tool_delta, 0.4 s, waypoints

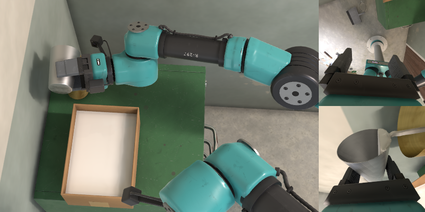R -224 1059 542, -98 -7 -19, -7 100 -2, 63. L 54 888 163, 0 100 0, 45 0 89, 94. Camera 1285, 0 92 40, 100 -1 0

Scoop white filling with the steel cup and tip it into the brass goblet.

R521479500514510535490
